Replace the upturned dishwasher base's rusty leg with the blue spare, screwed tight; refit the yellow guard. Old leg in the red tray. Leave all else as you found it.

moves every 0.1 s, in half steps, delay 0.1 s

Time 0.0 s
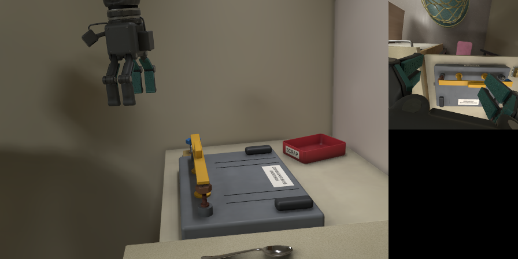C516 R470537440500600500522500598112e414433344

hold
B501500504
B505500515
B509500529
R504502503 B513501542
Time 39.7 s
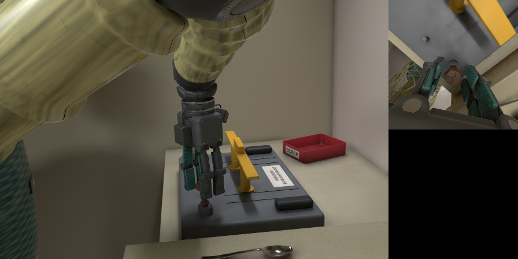C516 R502581427500600500537500407046e505486313

R498498501499606498500
R500498500500606500500e484468513
R500498500500606500500
R500500500500606500500e485466515
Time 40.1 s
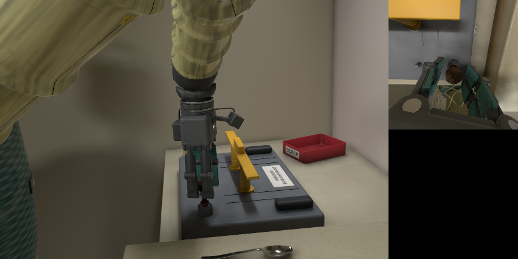C516 R502581428500600500459500409046e502478316

R499498503500608500500
R498498501500606500500e480462518
R500498500498606501500
R498498501500606500500e476458522
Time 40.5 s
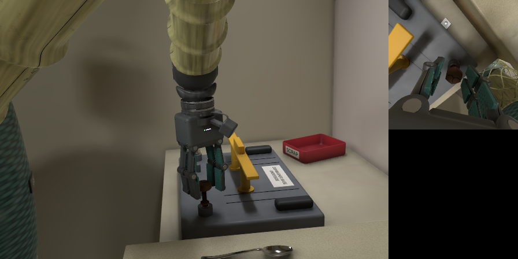C516 R502580428500600500403500476046e498469320

R498498501500606500500
R498500501500610500500e472452529
R500498500500610500500
R500498500500610500500e464446538
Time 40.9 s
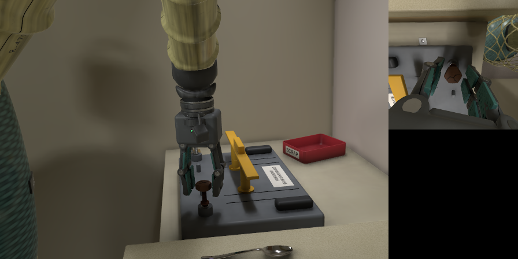C516 R502580428500600500415500553046e491459326

R498498501498612501500e462446543
R498500501498612501500
R501500502500610500500e452442553
R499498503499610498500e451444556
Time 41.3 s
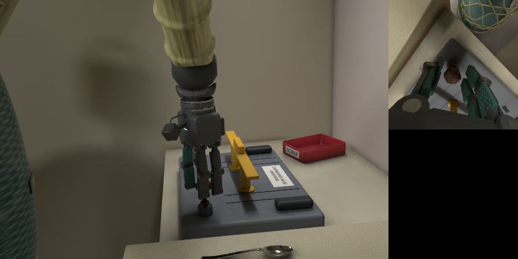C516 R502580428500600500473500596046e482446336

R498498501500612500500
R498498501500612500500e441444571
R498498501500604500500
R500498500500594500500e449460566
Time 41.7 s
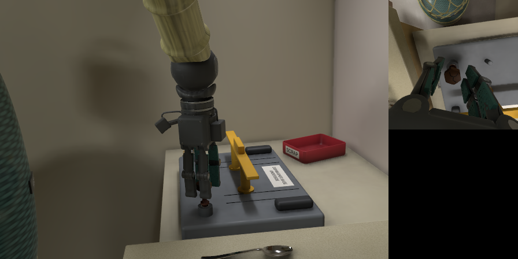C516 R501580428500600500553500585046e470435351

R502498499500570500500
R500500500500534500500
hold
hold
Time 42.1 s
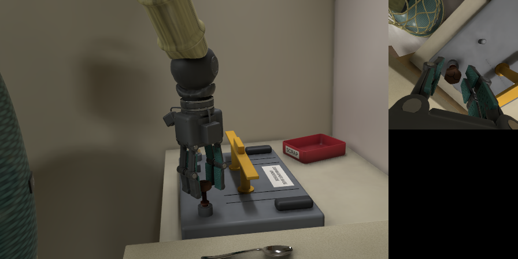C516 R501580428500600500583500555046e465431358

R500500500500500500460
R500500500500500500460
R500500500500498500460
R500500500500498500466
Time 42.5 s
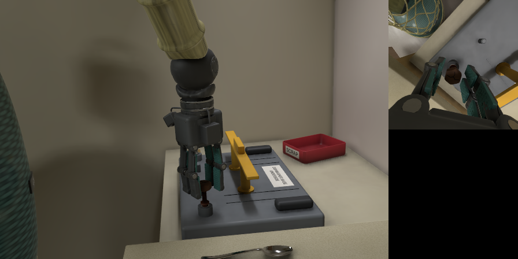C516 R501580428500600500583500555027e465431358

hold
hold
R500500500500484500500
R500500500500452500500e529520461
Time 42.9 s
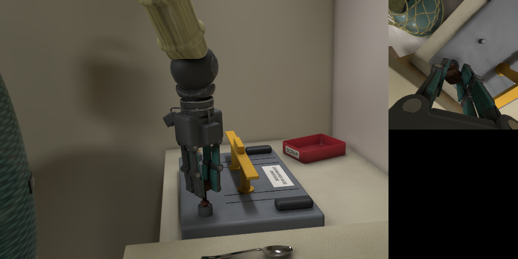C516 R501580428500600500580500559027e465431357

R500500500500420500500e546536439
R500498500500400500500e558548426
R501498502500392500500
R501498502501388502500e562560425
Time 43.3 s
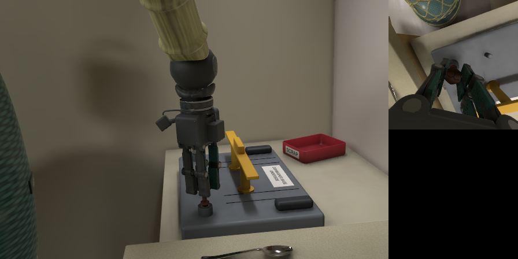C516 R501580428501600500524500597027e476440344

R501498502501388502500e559566429
R501498502501390502500e556566436
R501498502501388502500
R502498504501388502500e546562450
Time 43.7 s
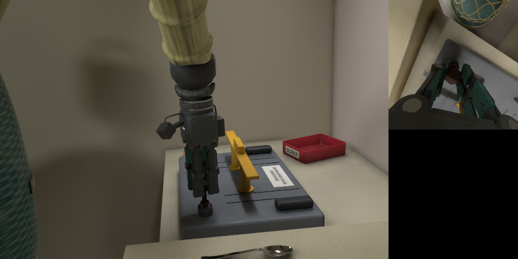C516 R501580427501600500454501589027e487453330

R500498504501386502500e543564454
R500498504501388502500e538560461
R500496504501390502500e534556466
R500496504501392502500
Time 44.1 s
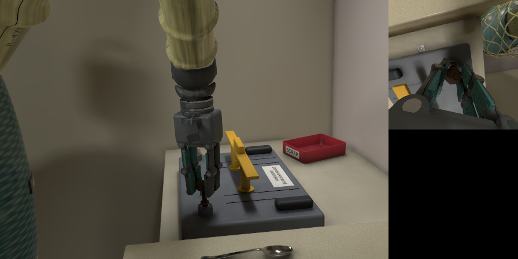C516 R502580427500600500401501514027e495465322

R500496504501392502500e528548476
R500496504500392500500e526548477
R498496505500394500500
R498496505501396502500e521540484
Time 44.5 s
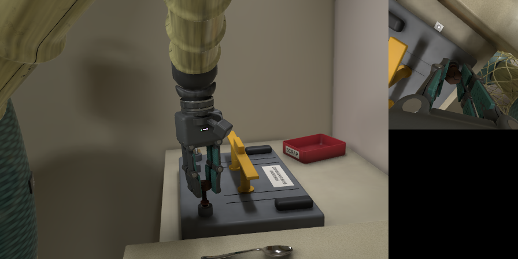C516 R502580427501600500421500439027e500475317

R497496504500394500500
R499498503501394502500e518540483
R498500501501392502500
R498500501500394500500e516538487
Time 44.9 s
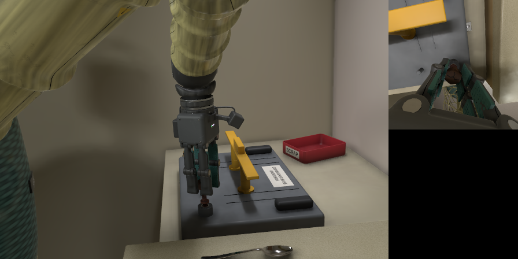C516 R502580428500600500488500401027e504483314

R498500501500394500500
R500500500500394500500e513532491
R501498502500394500500
R500500500500402500500e511528492
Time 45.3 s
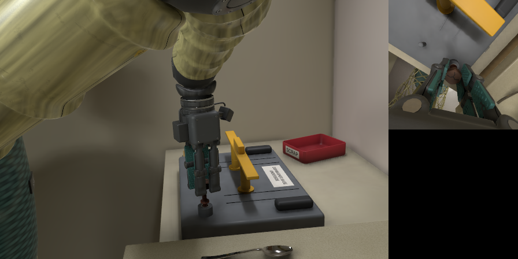C516 R502580427500600500563500422027e507489312

R500498500500412500500
R501500502500444500500
R501500502500478500500
hold
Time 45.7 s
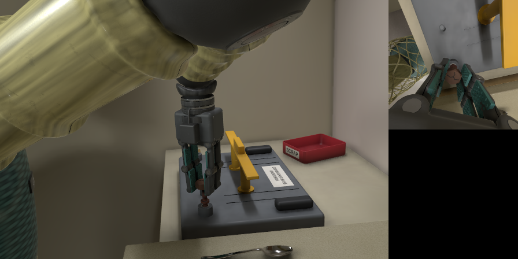C516 R502580427500600500590500456027e508493311

hold
R500494500
R500486500
R499474503e495496496
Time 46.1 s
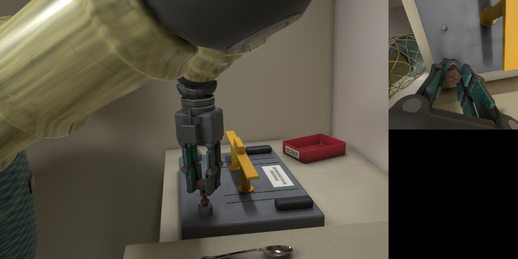C516 R502579427500600500590500456027e508492311

R504464507501502497500
R511452517505502497500
R521442530507504496500
R531436545511506494500
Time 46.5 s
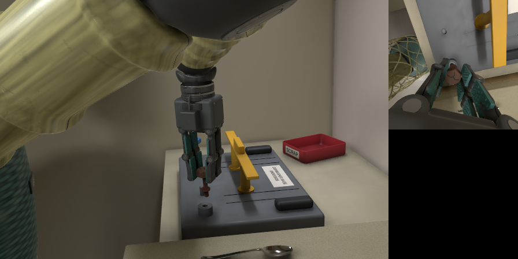C516 R504570430501600502589500455027e506489311

R541436560512506493500e502480524
R550440566514508492500e507486530
R552446572516508491500
R553458573516508491500
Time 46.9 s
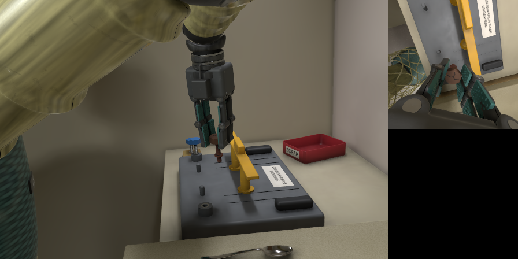C516 R513557443506599511587500450027e507484318

R555468577515508490500
R560480581515508490500e517496552
R564492584515508490500e522504554
R565502586517508489500e522506558
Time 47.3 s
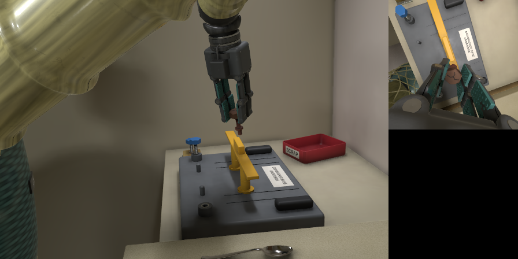C516 R526551459514597521584500445027e511483330

R564508584517508489500e521506559
R561516583515508490500e522512561
R563524582514508488500e520514562
R563530582516508487500e521518564
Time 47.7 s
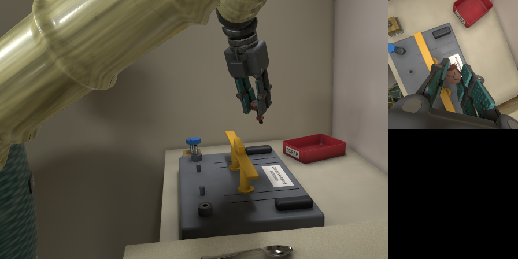C516 R542554480523592531580500440027e515485344

R560532581516508487500e521522564
R560534581514508488500e518522567
R562536580514508488500e517524568
R562534580514508488500e517526568
